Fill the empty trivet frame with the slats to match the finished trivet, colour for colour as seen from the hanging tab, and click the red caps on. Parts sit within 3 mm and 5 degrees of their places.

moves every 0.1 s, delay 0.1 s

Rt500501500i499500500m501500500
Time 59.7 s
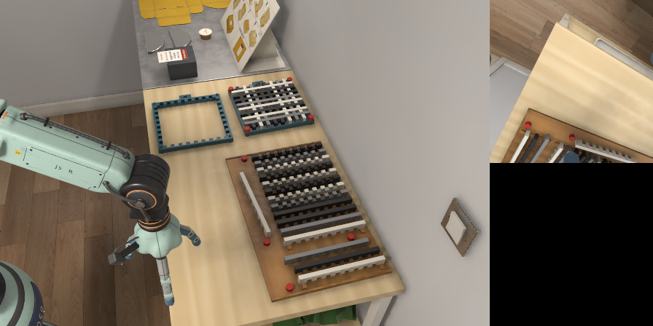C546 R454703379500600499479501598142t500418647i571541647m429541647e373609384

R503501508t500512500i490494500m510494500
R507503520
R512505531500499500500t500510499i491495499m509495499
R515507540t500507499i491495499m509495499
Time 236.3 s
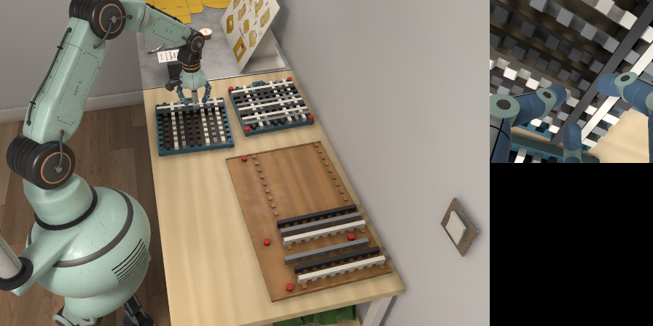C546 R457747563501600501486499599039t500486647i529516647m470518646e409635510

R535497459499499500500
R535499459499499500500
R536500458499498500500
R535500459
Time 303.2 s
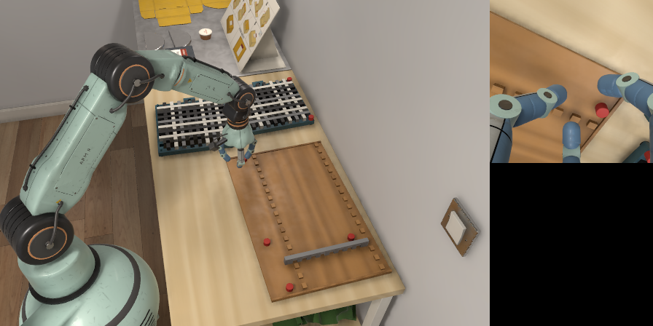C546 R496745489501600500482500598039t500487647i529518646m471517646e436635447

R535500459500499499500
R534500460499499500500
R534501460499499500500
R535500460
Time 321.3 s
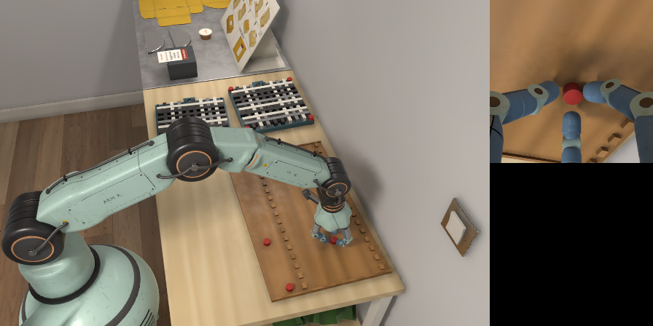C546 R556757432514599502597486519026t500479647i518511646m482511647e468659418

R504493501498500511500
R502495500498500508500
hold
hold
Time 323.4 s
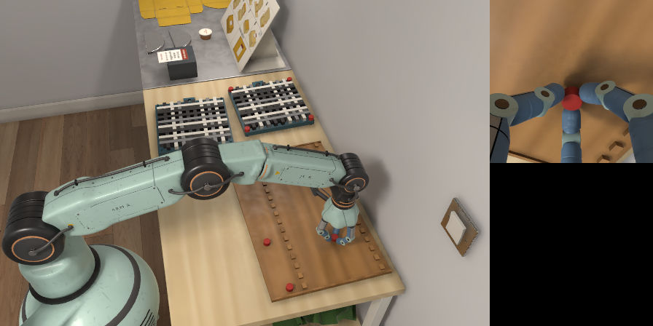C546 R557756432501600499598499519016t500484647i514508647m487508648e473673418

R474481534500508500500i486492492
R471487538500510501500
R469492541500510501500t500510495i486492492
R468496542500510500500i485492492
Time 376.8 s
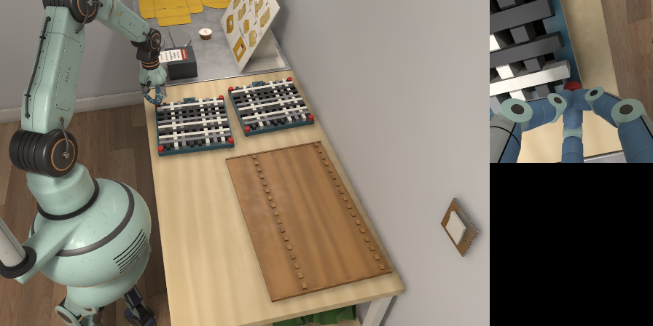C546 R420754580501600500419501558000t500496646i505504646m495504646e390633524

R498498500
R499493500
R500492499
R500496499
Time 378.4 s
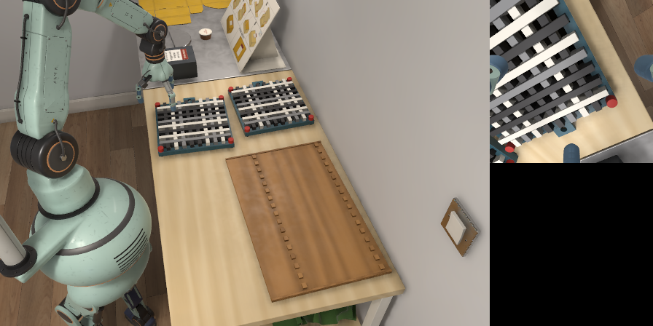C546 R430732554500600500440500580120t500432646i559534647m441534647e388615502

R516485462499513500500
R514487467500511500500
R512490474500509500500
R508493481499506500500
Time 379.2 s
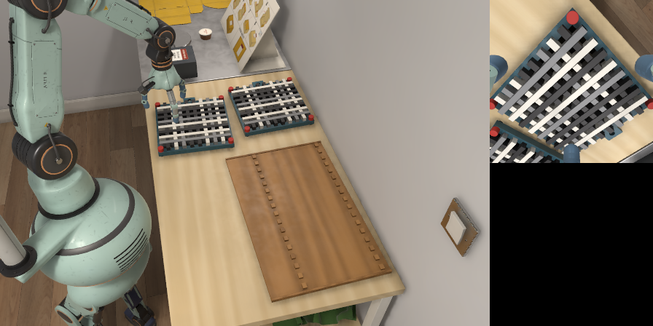C546 R438724534500600500459500591120t500432646i559534647m441534647e386609488

hold
hold
hold
hold
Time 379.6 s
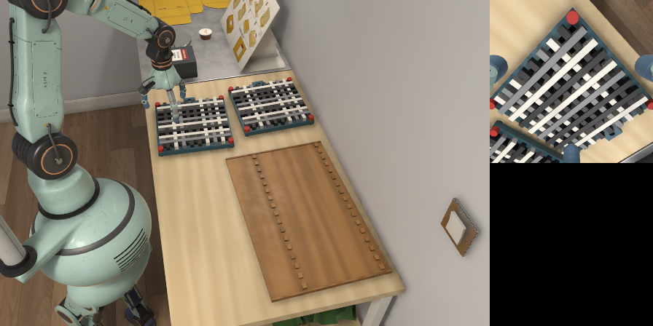C546 R438724534500600500459500591120t500432646i559534647m441534647e386609488

hold
hold
hold
hold
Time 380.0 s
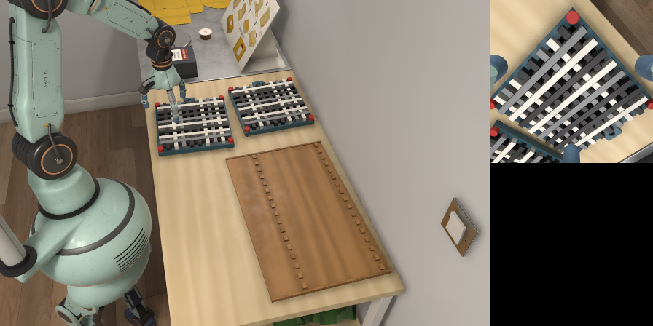C546 R438724534500600500459500591120t500432646i559534647m441534647e386609488

done
